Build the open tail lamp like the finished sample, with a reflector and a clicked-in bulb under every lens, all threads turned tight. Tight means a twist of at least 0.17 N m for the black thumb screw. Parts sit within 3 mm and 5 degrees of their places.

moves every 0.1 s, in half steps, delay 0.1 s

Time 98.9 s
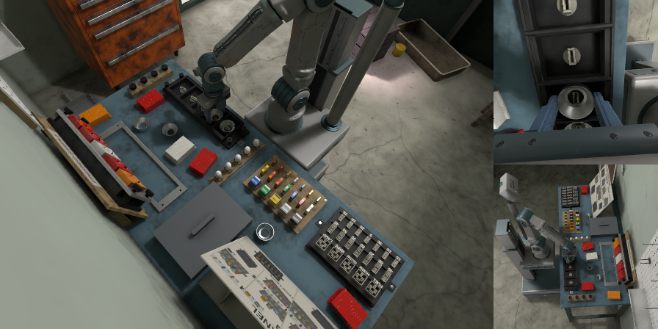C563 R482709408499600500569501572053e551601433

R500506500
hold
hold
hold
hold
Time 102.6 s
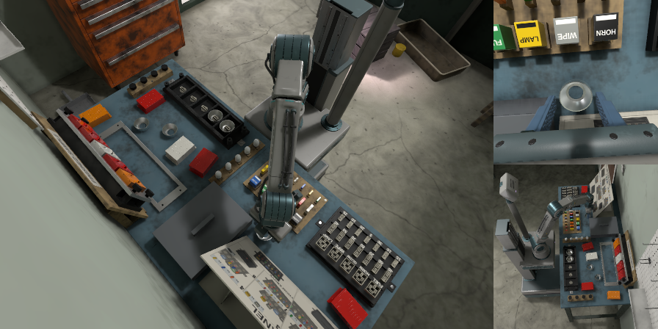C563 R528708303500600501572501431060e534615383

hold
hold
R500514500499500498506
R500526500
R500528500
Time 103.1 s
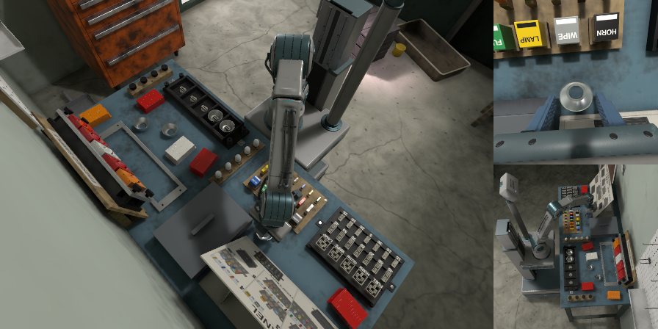C563 R528709303500600500572500431064e534615383

R501518502
R501508502
R500502500
hold
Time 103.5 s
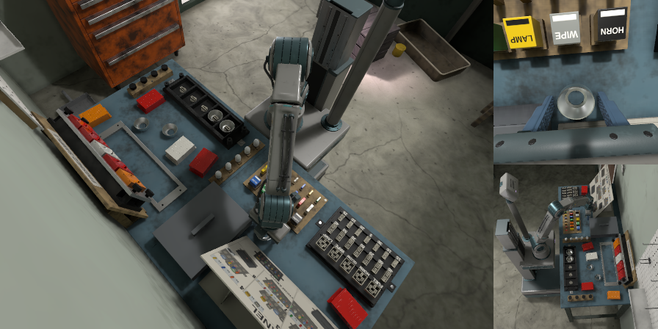C563 R528713303500600500572500431066e534616382

hold
hold
R500500500500500500480
hold
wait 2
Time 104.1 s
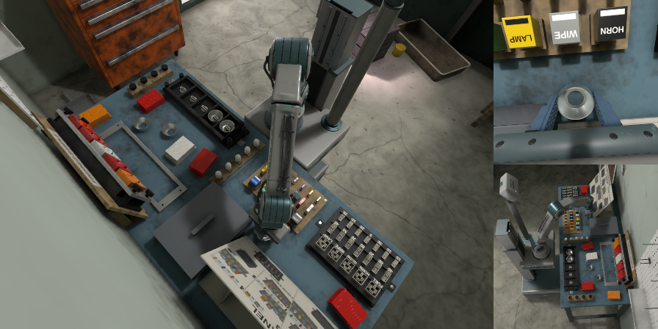C563 R528713303500600500572500431053e533616382

R500484500
R500456500500500500492
R497424503
R495398510500496500500
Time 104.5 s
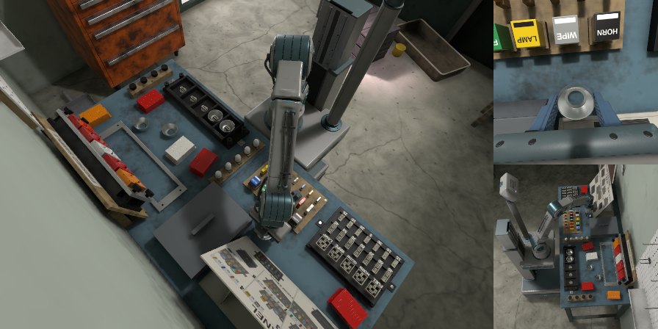C563 R528708303500600500572500431053e534615383

R483404533500488500500
R467436572500476500500
R449472604502468499500
R443490616503464500500
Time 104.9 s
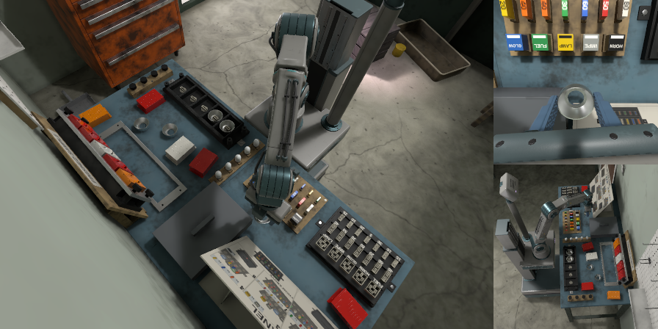C563 R525692310500600499578499438053e536609394

R443500616503460500500
R445502617500456500500
R442502617500454500500
R445500617502452499500
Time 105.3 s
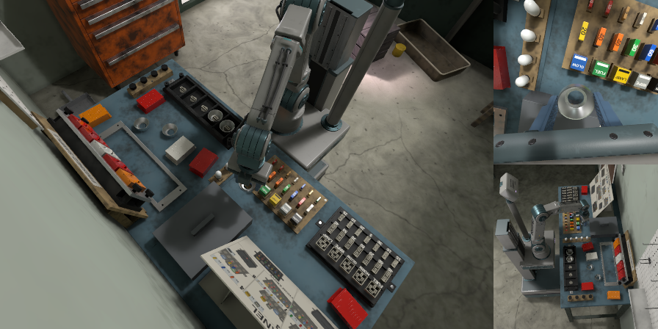C563 R512691336500600499594499465053e541603412

R445500615503450500500
R444500616503450500500
R444502616500450500500
R443502616500450500500
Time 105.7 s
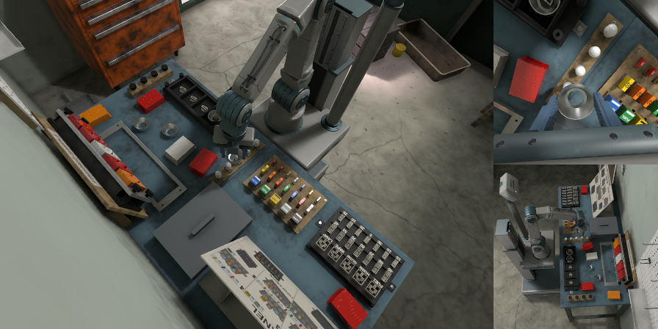C563 R500691360500600500600500500053e548601425

R443500616500450500500
R443500616503450500500
R443502616503450500500
R443502616501452502500
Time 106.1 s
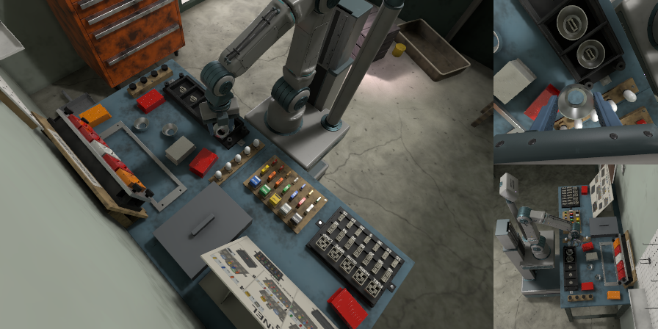C563 R488692383500600500594500534053e554601432

R445500615500456500500
R443500616500460500500
R445508609501464502500
R451524599501468502500
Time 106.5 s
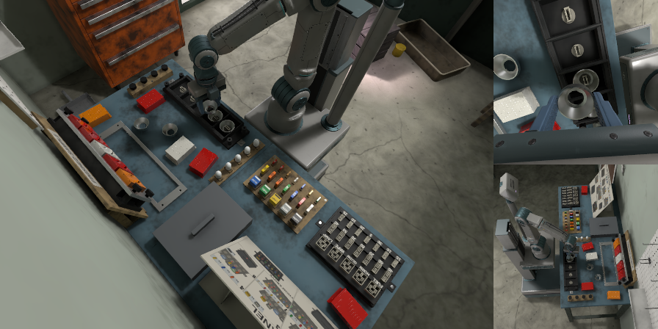C563 R477692407500600499580500561053e554601435

R463540574503476500500
R478554539502484499500
R492548512
R500526500
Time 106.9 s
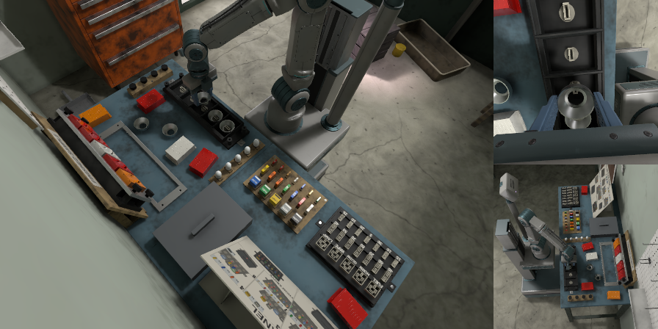C563 R470701420501600500570500572053e548601432

hold
hold
R499500498
hold
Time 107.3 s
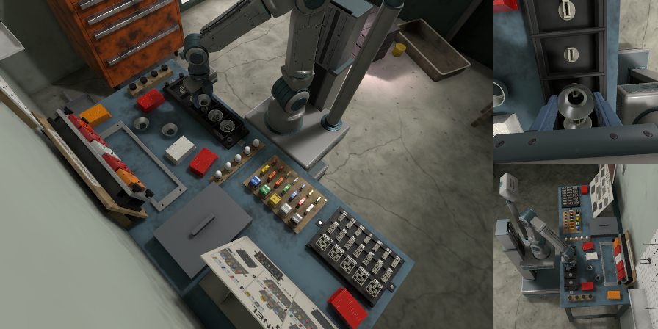C563 R471702420500600500569500572053e547601431

hold
hold
R498518501
R498536501
R497538500
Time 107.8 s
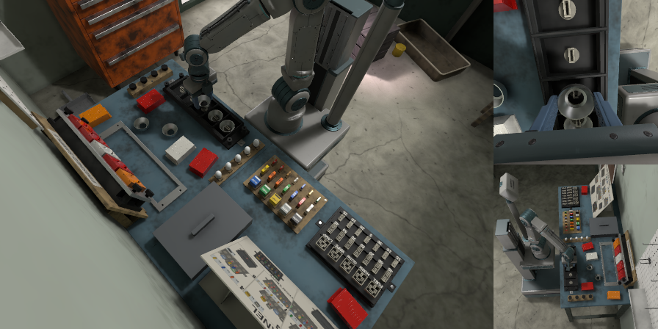C563 R470705420500600500569500572053e546601431

R500526500
R501516502
R500510500
hold
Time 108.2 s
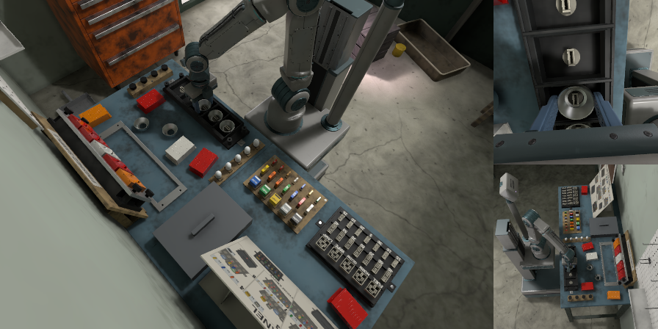C563 R470710420500600500569500572053e542601429

R500502500
hold
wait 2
R500500500500500500510
R500500500500500500507
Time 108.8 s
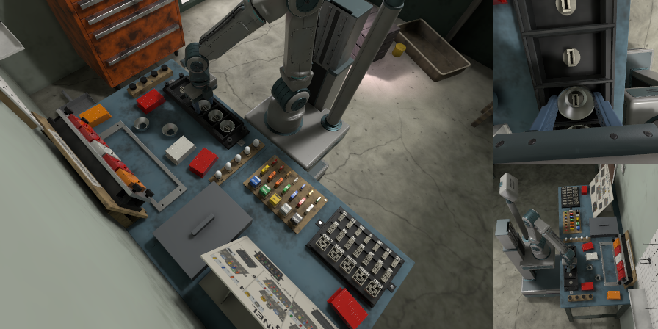C563 R470710420500600500569500572053e542601429

hold
hold
hold
hold
R500484500
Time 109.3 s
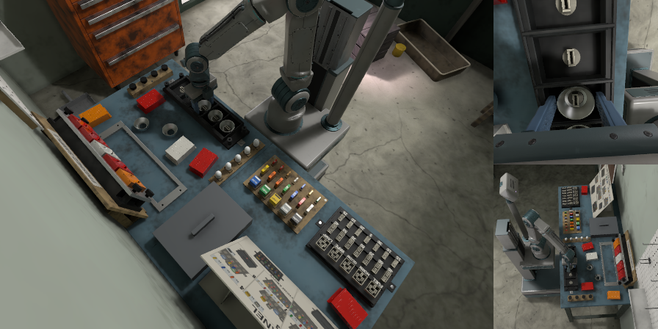C563 R470710420500600500569500572060e542601429

R499456498
R480440483
R450442453
R421462428
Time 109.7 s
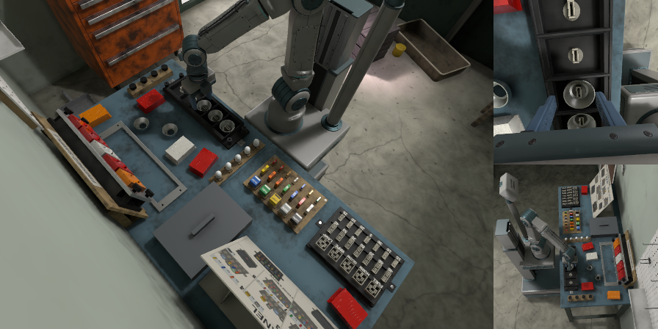C563 R468702418500600500570500572060e545601430

R408484413
R405504413
R409520414
R429536434500500503500
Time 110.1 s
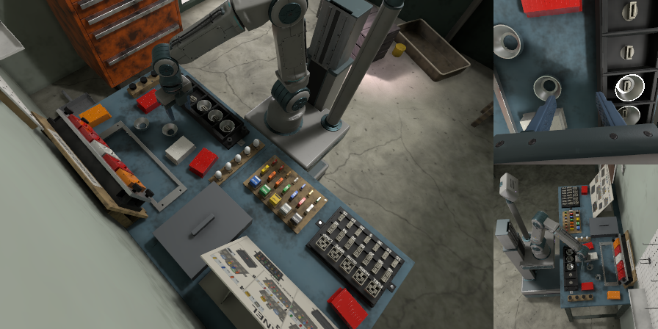C563 R452698402501600500569499572060e530604420

R461554463
R486550486
hold
R500506500
